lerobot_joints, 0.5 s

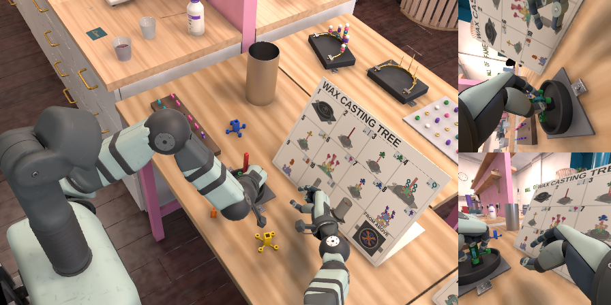R joints 92 23 48 67 -31 -20 -23, 618 23 76, -16 84 -52, 86 38 34, 17, tips 13 19 105, 13 59 105, 5 37 62, -8 34 56. L joints 127 -16 35 97 68 1 22, 539 128 59, 4 44 -90, -93 -30 -19, 6, tips 12 -26 104, 13 -53 105, 5 -37 60, -8 -34 55. Torso joints 683. Base. Camera 65 -477 1093, 36 54 -76, 84 -54 1
{"right_j1.pos": 92.2, "right_j2.pos": 22.6, "right_j3.pos": 48.4, "right_j4.pos": 66.7, "right_j5.pos": -30.8, "right_j6.pos": -19.9, "right_j7.pos": -23.0, "right_grip.pos": 21, "right_thumb_x.pos": 12.8, "right_thumb_y.pos": 18.8, "right_thumb_z.pos": 104.7, "right_index_x.pos": 12.6, "right_index_y.pos": 59.4, "right_index_z.pos": 105.3, "right_middle_x.pos": 5.4, "right_middle_y.pos": 36.8, "right_middle_z.pos": 61.8, "right_ring_x.pos": -8.2, "right_ring_y.pos": 33.8, "right_ring_z.pos": 55.5, "left_j1.pos": 127.1, "left_j2.pos": -15.6, "left_j3.pos": 35.1, "left_j4.pos": 97.1, "left_j5.pos": 68.3, "left_j6.pos": 0.7, "left_j7.pos": 22.3, "left_grip.pos": 8, "left_thumb_x.pos": 12.1, "left_thumb_y.pos": -25.9, "left_thumb_z.pos": 104.3, "left_index_x.pos": 12.8, "left_index_y.pos": -52.7, "left_index_z.pos": 105.2, "left_middle_x.pos": 5.2, "left_middle_y.pos": -37.2, "left_middle_z.pos": 59.8, "left_ring_x.pos": -8.3, "left_ring_y.pos": -34.1, "left_ring_z.pos": 54.7, "t1.pos": 682.7, "forward.pos": 0.0, "left.pos": 0.0, "turn_left.pos": 0.0}

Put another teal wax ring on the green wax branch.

{"right_j1.pos": 92.2, "right_j2.pos": 22.7, "right_j3.pos": 48.4, "right_j4.pos": 66.8, "right_j5.pos": -30.8, "right_j6.pos": -19.8, "right_j7.pos": -23.1, "right_grip.pos": 21, "right_thumb_x.pos": 12.7, "right_thumb_y.pos": 18.9, "right_thumb_z.pos": 104.7, "right_index_x.pos": 12.5, "right_index_y.pos": 59.2, "right_index_z.pos": 105.3, "right_middle_x.pos": 5.4, "right_middle_y.pos": 36.9, "right_middle_z.pos": 62.0, "right_ring_x.pos": -8.2, "right_ring_y.pos": 33.8, "right_ring_z.pos": 55.6, "left_j1.pos": 134.3, "left_j2.pos": -13.1, "left_j3.pos": 39.5, "left_j4.pos": 108.1, "left_j5.pos": 70.0, "left_j6.pos": -0.8, "left_j7.pos": 25.1, "left_grip.pos": 7, "left_thumb_x.pos": 12.1, "left_thumb_y.pos": -26.0, "left_thumb_z.pos": 104.4, "left_index_x.pos": 12.5, "left_index_y.pos": -52.8, "left_index_z.pos": 105.3, "left_middle_x.pos": 5.2, "left_middle_y.pos": -36.2, "left_middle_z.pos": 62.2, "left_ring_x.pos": -8.3, "left_ring_y.pos": -34.2, "left_ring_z.pos": 54.5, "t1.pos": 682.7, "forward.pos": 0.1, "left.pos": 0.1, "turn_left.pos": 0.0}
